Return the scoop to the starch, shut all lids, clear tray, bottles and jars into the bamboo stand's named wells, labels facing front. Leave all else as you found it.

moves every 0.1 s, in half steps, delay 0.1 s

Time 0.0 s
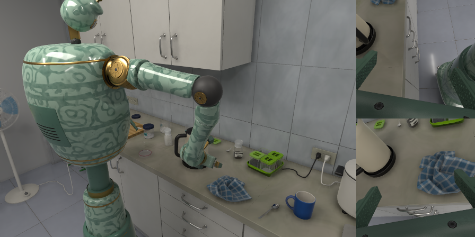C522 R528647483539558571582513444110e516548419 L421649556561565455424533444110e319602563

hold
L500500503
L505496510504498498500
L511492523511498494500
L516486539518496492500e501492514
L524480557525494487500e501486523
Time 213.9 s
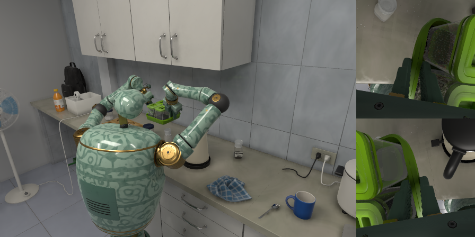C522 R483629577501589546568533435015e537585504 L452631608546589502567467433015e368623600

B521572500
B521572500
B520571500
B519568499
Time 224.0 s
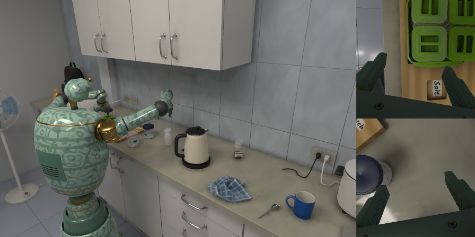C522 R468666671484591539592500538084e469616578 L344668686478592533583500556083e283621668

B503459481
B503452478
B503447476
R503500497 B503443473
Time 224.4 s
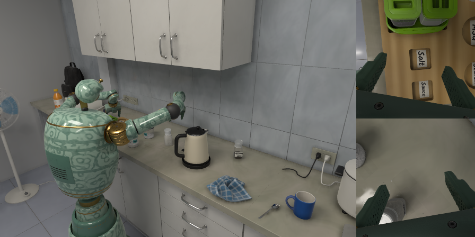C522 R492666656486590540594500533084e486616565 L369668679480592534586500550083e305622665

B504438471
B504435470
B504434470
B504434469
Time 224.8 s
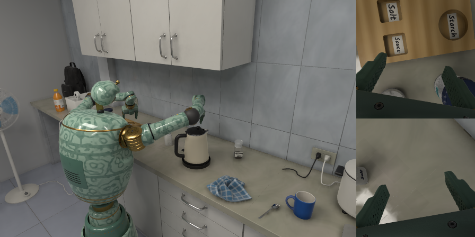C522 R526666633489590541597500525084e511616543 L405668666483592536590500543083e339621658

B504436470
B503437471
B503441473
B503445474
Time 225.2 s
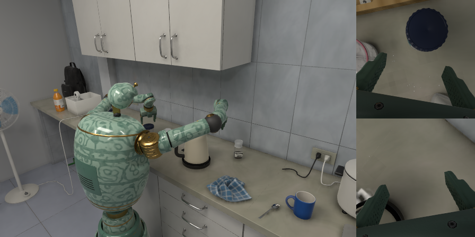C522 R561666602493590542599500515084e541616511 L445668647486592538594500534083e382621644

B503451477
B503458480
B503465484
B502473487
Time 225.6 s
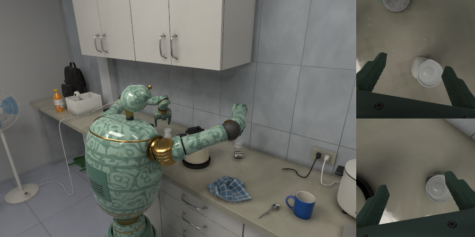C522 R580666584496590543600500510084e553616496 L466668635488592538596500529083e401621637

B501482491
B501490495
hold
hold
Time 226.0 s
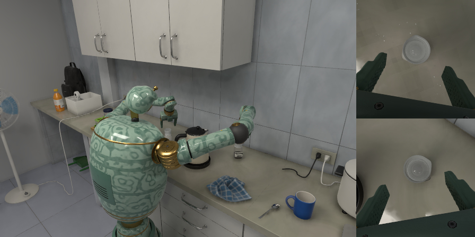C522 R587666576497590543600500507084e560616487 L475668630489592539596500526083e412621632

hold
hold
hold
hold
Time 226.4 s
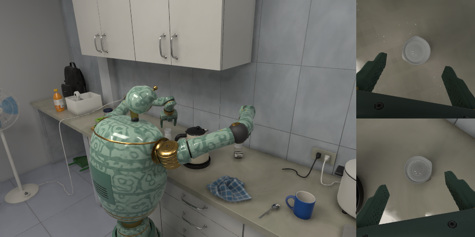C522 R587666576497590543600500507084e559616487 L474668630489592539596500526083e412621632

hold
R500542506500502500500 L496544507500502500500e495514503
R502586513500504500497 L494586513500504500497e489528506
R503600521500504500500 L494600519e489530506
R503586524500504500493 L494586522501502499495e490530505
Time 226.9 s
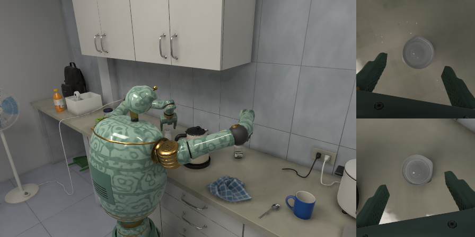C522 R587675578497591542600500506083e560620489 L474677632490592539597500525080e411624633

R498572523 L491572522
R496558523 L491560522
R497534516501500499500 L495536514
R500512506 L497512506
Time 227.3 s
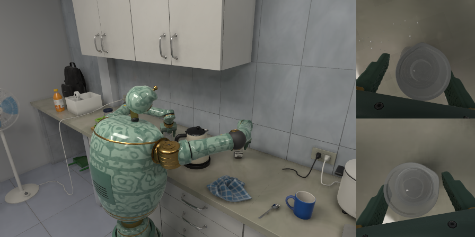C522 R587692584498591542600501504076e560630496 L472695637490591539597500524075e409632634

hold
R500496497500500500460 L500496497500500500460
R497498500500500500460 L500498500500500500460
R499498501500500500460 L500498500500500500460
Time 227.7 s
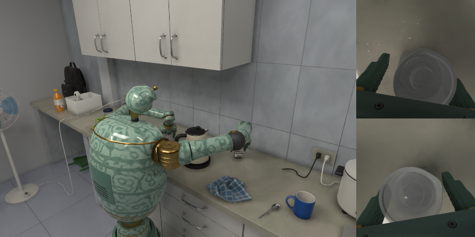C522 R588693584498590543600500504072e560630496 L472695637490591539597500524071e409633634

R499500499500500500490 L499500499500500500490
R499496499500500500490 L499496499500500500490
R499480499500500500490 L499480499500500500490
R500460500 L500460500
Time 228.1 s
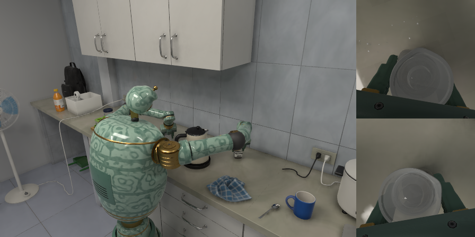C522 R587693584498591542600500504054e560629495 L472695637490592539597500524054e409632634

R500450497 L499450499
R500452497 L500452497
R500470500 L500470497
L499488499
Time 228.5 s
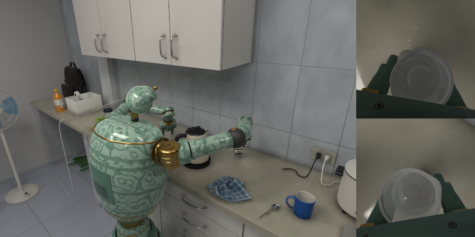C522 R588684584498590543600500504054e559625495 L472686637490592539597500524054e408627633

hold
R499498499
hold
hold
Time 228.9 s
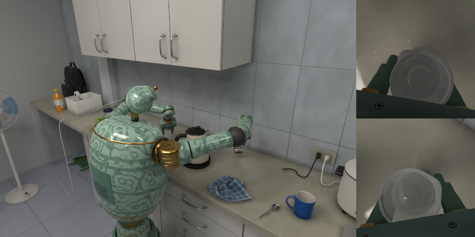C522 R588683584498590542600500504054e559625495 L472685637490592539597500524054e408627633

hold
hold
hold
R499462499 L499462499
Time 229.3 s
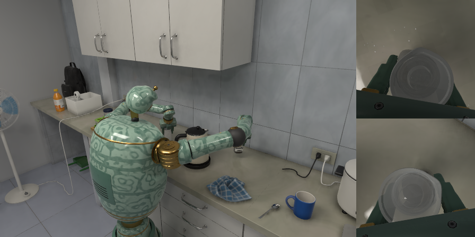C522 R588683584498590543600500504054e559625495 L472685637490592539597500524054e408627633

R499426499 L499426499
R499408499 L500408497
R499412499 L498412496
R500414500 L500412500
